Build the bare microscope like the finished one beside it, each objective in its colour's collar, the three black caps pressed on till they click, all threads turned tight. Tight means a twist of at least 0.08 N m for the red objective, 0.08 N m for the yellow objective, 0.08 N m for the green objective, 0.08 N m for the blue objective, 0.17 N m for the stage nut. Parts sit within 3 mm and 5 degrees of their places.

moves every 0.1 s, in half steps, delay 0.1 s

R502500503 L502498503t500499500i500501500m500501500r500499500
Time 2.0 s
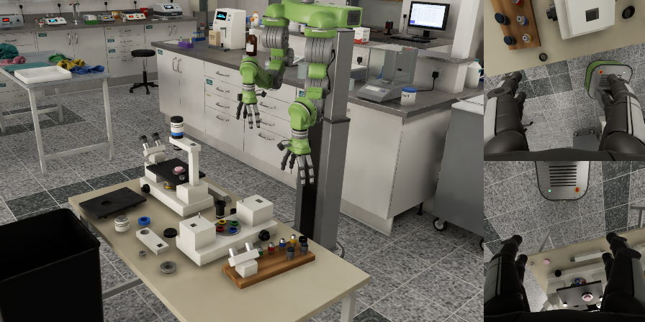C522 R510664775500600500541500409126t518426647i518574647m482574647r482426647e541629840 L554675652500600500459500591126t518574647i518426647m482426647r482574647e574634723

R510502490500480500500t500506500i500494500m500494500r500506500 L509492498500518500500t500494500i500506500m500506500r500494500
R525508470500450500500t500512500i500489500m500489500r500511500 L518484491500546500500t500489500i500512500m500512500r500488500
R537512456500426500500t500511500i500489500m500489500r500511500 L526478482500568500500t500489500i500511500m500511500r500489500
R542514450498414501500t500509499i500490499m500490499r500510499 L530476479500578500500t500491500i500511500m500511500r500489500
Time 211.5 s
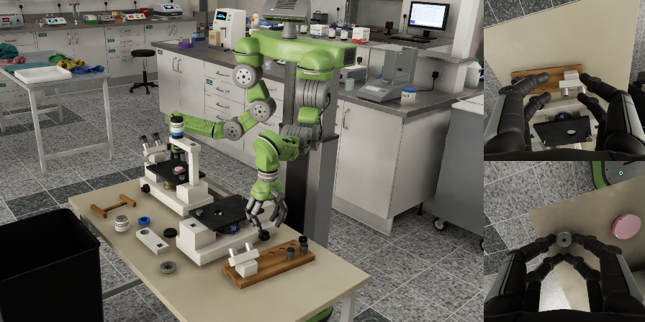C522 R423732793500600500541500409023t518481647i518520647m482506647r482491647e496670767 L520676562500600500409500459045t519531646i518470647m482470646r482530647e548633631

Rt500508498i500490497m500489495r500509496
Rt500502500i500498500m500498499r500503499
Rt500502499i500495499m500494498r500506498
Rt500506498i500490497m500489495r500511495
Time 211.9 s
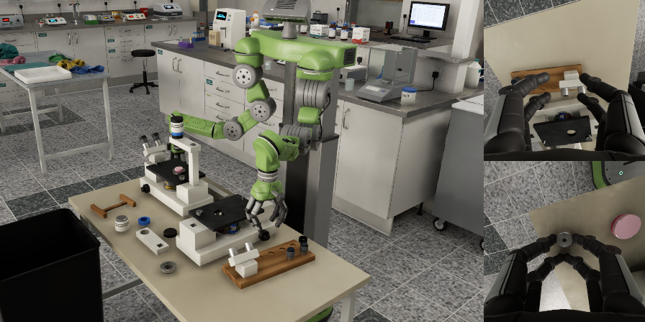C522 R423732793500600500541500409020t518483647i518519647m482505647r482492647e496670767 L520676562500600500409500459045t519531646i518470647m482469646r482530647e548633631

Rt500509497i500486495m500485493r500515493
hold
Rm500485492r500515493
Ri500487495
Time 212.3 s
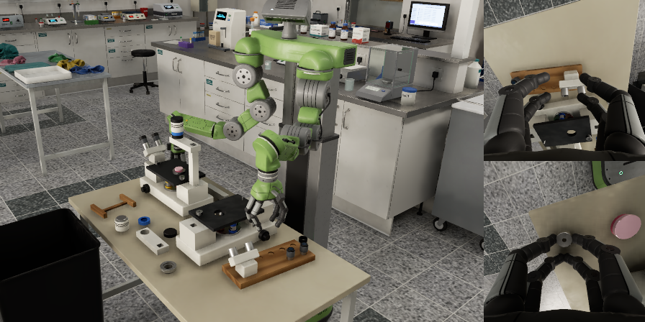C522 R423732793500600500541500409018t518483646i518517646m482504647r482493647e496670767 L520676562500600500409500459045t519531646i518470647m482469646r482530647e548633631

hold
hold
R501486502 L533506505500492500500
R497470503 L567514507500484500500
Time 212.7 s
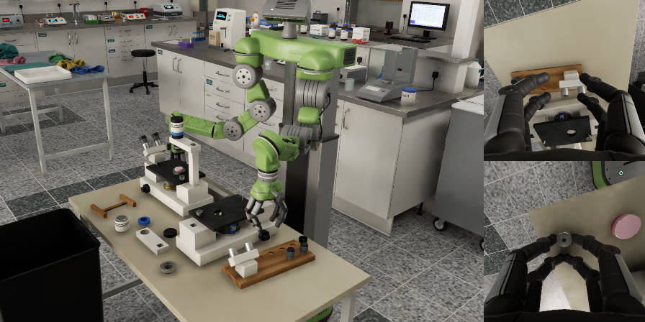C522 R423732793500600500541500409018t518483647i518517646m482504647r482493647e496670767 L520676562500600500409500459045t519531646i518470647m482470646r482530647e548633631

R483448510 L599520510500476500500
R462434517 L617522511500470500500
R436418518 L625526514500468500500
R419408515 L623526515500468500500
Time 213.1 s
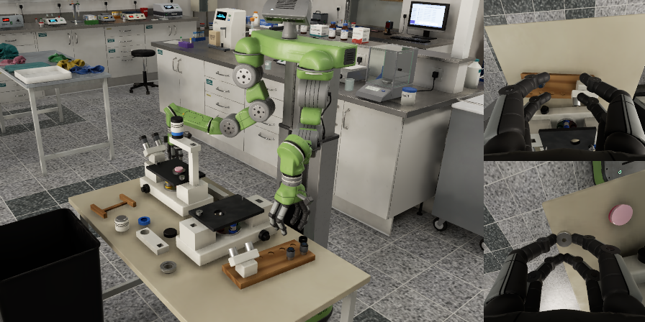C522 R418721795500600500540500409018t518483647i518517646m482504647r482493647e491667768 L541680564500600500418500443045t519531646i518470647m482469646r482530647e556638635

R409402503 L622526513502470499500
R409404493500494500500 L624526512502470499500
R412406474500476500500 L624526512500470500500
R416408459501456502500 L619526512499470498500
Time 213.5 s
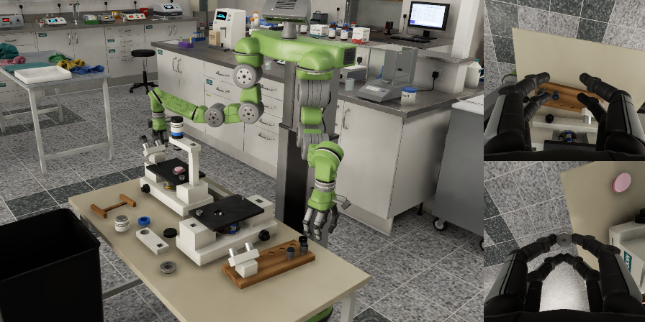C522 R399702795501600500543500410018t518483647i518517646m482504647r482493647e474656773 L566686566499600500432500427045t519531646i518470647m482469646r482530647e567643640

R420412444499446503500 L603522511501474497500
R427418430498444501500 L580518508502480499500
R434424416500442500500 L546508504500488500500
R441430404501442502500
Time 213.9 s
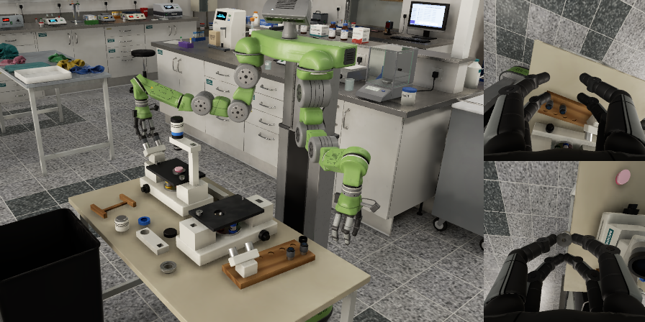C522 R383684782501600500574499432018t518483647i518517646m482504647r482493647e458642771 L585690568499600500446500416045t519531646i518470647m482469646r482530647e575646642

R452438394499444503500
R463444387498444501500
R474452383498444501500t500509496m500485493
R482456377499442503500
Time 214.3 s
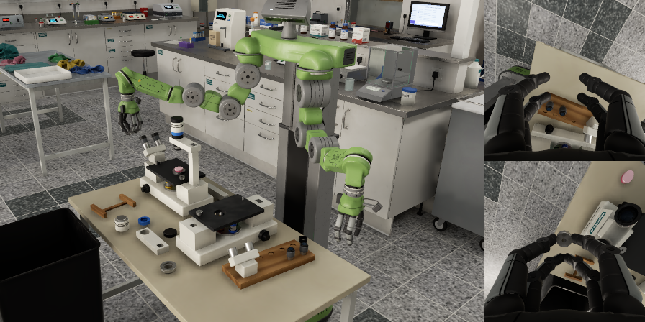C522 R373672759501600500595499468018t518483647i518517646m482504647r482493647e449629762 L586690568500600500446500416045t519531646i518470647m482469646r482530647e576646642

R492464374499442503500e482478440
R500468373498442501500e485482437
R510476371500444500500e493482435
R519478371500444500500e499486435 L501498502
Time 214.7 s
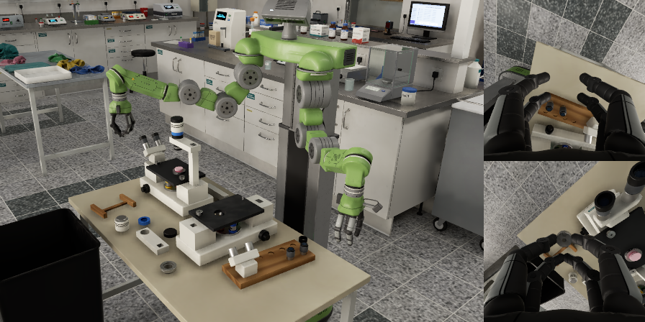C522 R371665733500600500600500509018t518483646i518517646m482504647r482493647e445623750 L586690568500600500446500416045t519531646i518470647m482469646r482530647e576647642

R529484373498444501500e503494437
R536488374498442501500
R544492377498444501500
R553496380498444501500
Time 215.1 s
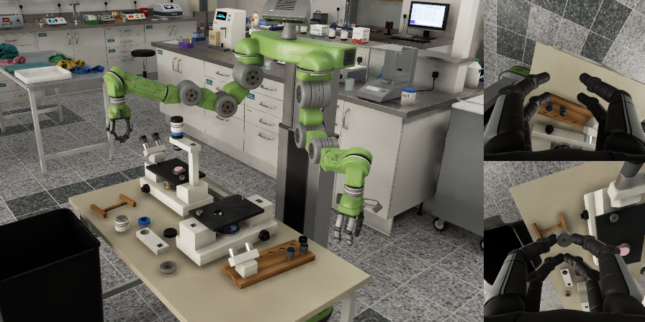C522 R377663706500600501588500548018t518483646i518517646m482504647r482493647e445620737 L586690568500600500446500416045t519531646i518470647m482469646r482530647e576647642

R561500387498444501500
R569502390500442500500
R578506395499442498500
R585508401499444498500
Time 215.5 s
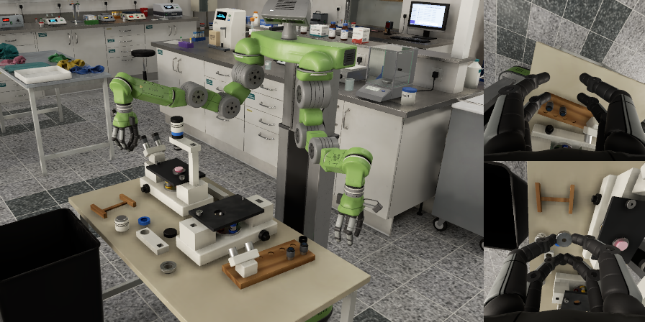C522 R390663682499600501562500579018t518483646i518517646m482504647r482493647e451619726 L586690568500600500446500416045t519531646i518470647m482469646r482530647e576647642

R593512410499444498500
R600512416498444501500
R607516426498444501500
R611518435500442500500
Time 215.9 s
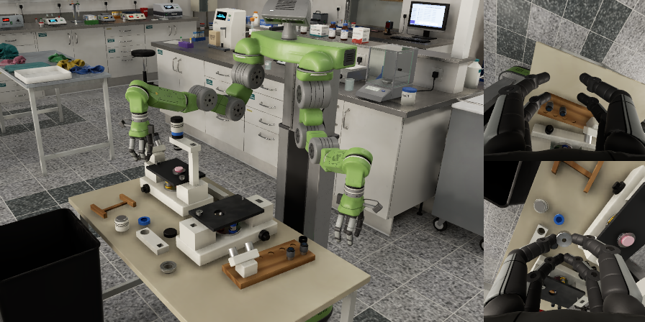C522 R410666663499600500526500597018t518483646i518517646m482504647r482493647e461620717 L586690568500600500446500416045t519531646i518470647m482469646r482530647e576647642

R617518443499442498500
R620520450499444498500
R624520459499444498500
R627522469499444498500
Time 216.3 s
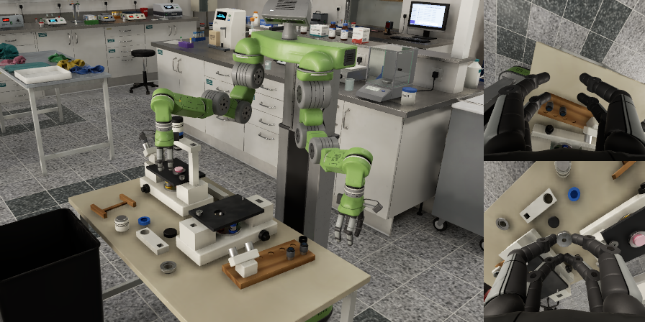C522 R434670651499600500485500599018t518483646i518517646m482504647r482493647e474624714 L586690568500600500446500416045t519531646i518470647m482469646r482530647e576647642

R628520478499442498500
R630522486501442497500
R630520492502444499500
R630522496500444500500
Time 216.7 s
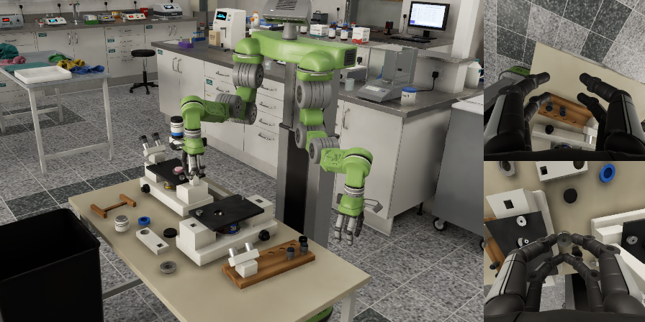C522 R460674646500600500447500585018t518483646i518517646m482504647r482493647e488628716 L586690568500600500446500416045t519531646i518470647m482469646r482530647e575647642

R631522503499444498500
R630522507501444497500
R630520512501442497500
R629520514499442498500
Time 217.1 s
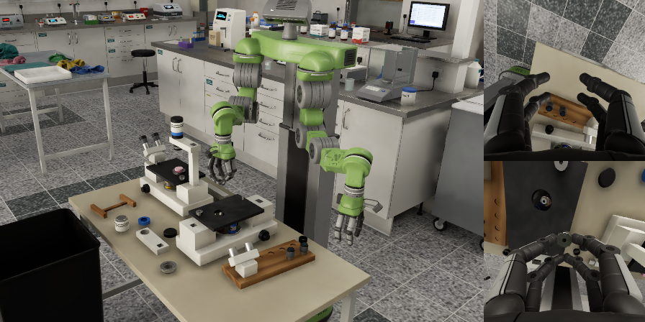C522 R487679646499600500418499557018t518483646i518517646m482504647r482493647e500631720 L586690568500600500446500416045t519531646i518470647m482469646r482530647e575647642

R631522518499442498500
R627520520502446499500
R609518519502454499500
R586514516499462498500
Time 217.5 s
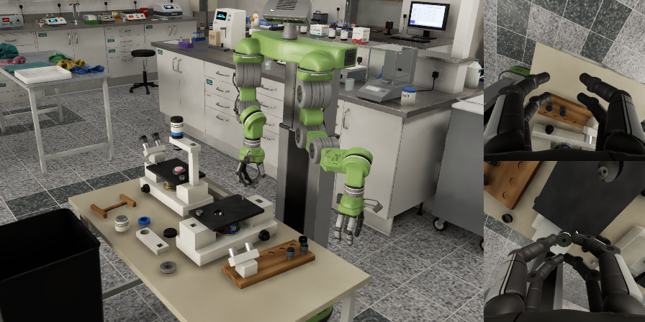C522 R514683649499600500402499520018t518483646i518517646m482504647r482493647e509637724 L586690568500600500446500416045t519531646i518470647m482469646r482530647e575647642

R549508511499478498500
R518500505
R501498502
hold
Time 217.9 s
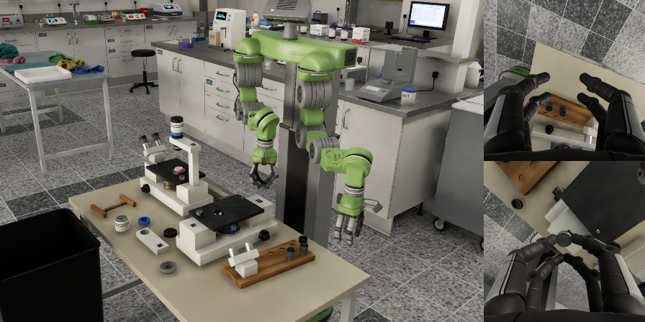C522 R523685651499600500400499506018t518483646i518517646m482504647r482493647e513639726 L586690568500600500446500416045t519531646i518470647m482469646r482530647e575647642

hold
hold
hold
R500498504 L501498506
hold
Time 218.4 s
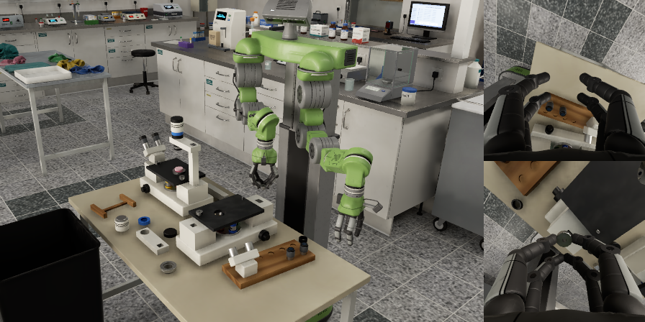C522 R522685651500600500400500507018t518483646i518517646m482504647r482493647e513639726 L586690568499600500446500416045t519531646i518470647m482469646r482530647e575647642

hold
L501496502
hold
B500496500
B500484500
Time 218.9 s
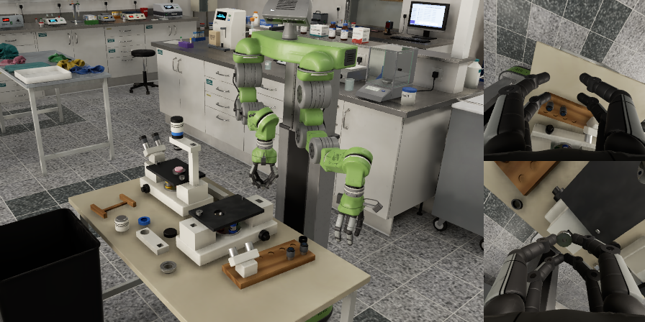C522 R522685651500600500400500507018t518483646i518517646m482504647r482493647e513639726 L586690568499600500446500416045t519531646i518470647m482469646r482530647e575647642

B500467500
B500454500
B500449499
B500454499
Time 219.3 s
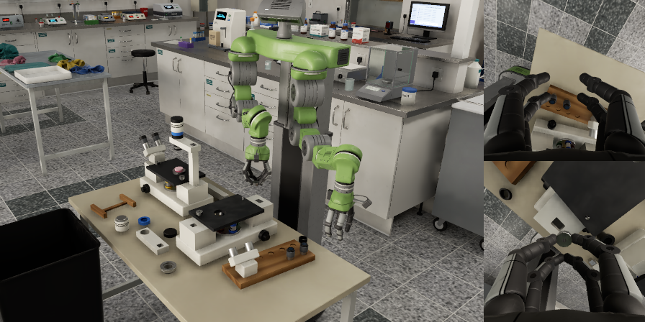C522 R514685661499600500400499507018t518483646i518517646m482504647r482493647e506639735 L578690579499600500446500416045t519531646i518470647m482469646r482530647e568647652

B500466500
B500484500
hold
R510502489
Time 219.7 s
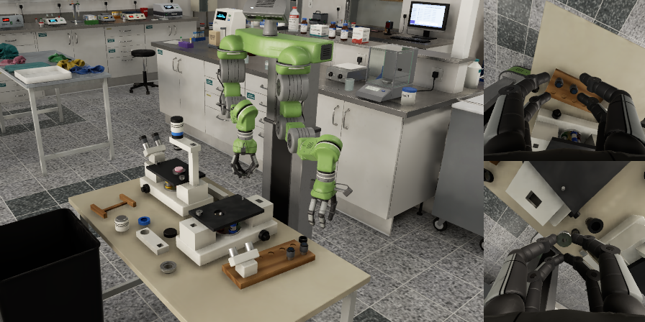C522 R505685673500600499400500507018t518483646i518517646m482504647r482493647e497639746 L569689590500600499446500416045t519531646i518470647m482469646r482530647e559647663

hold
hold
hold
hold
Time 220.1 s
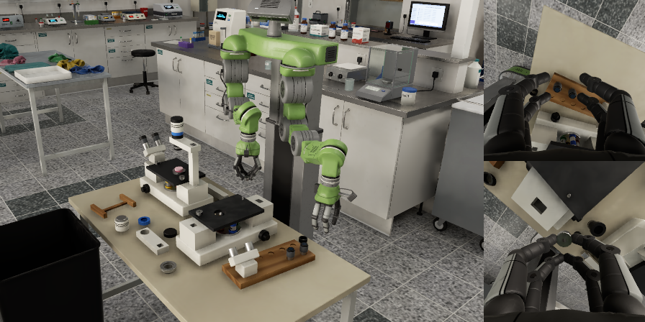C522 R507685670499600500400499507018t518483646i518517646m482504647r482493647e498639746 L571691588499600500446500416045t519531646i518470647m482469646r482530647e560647662

hold
hold
hold
hold
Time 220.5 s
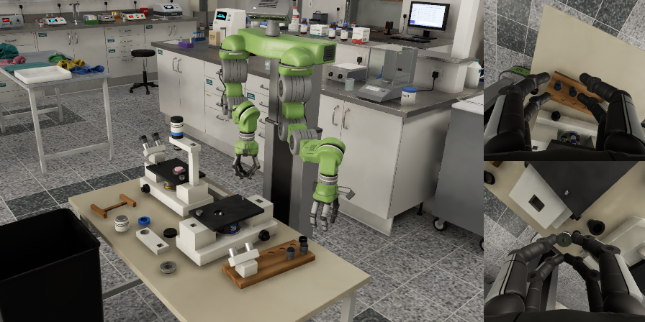C522 R507685671500600500400500507018t518483646i518517646m482504647r482493647e498639746 L570690588499600500446500416045t519531646i518470647m482469646r482530647e560647662

R496504486500498500500
R493512466499494498500
R491516445499484498500
R486518436500474500500
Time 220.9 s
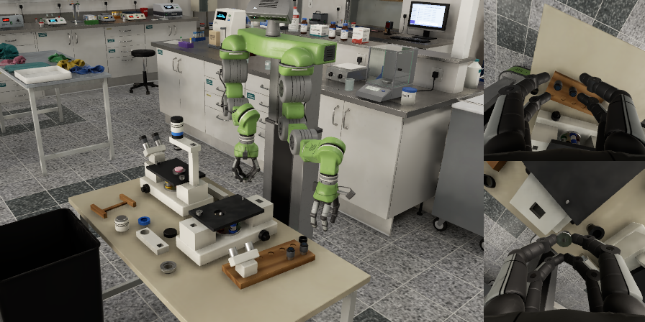C522 R506687666500600500400500504018t518483646i518517646m482504647r482493647e498639742 L570690588500600500446500416045t519531646i518470647m482469646r482530647e560647662

R486516440498474501500
R487514456497478499500e496508458 Le501498497
R492508477497486499500
hold
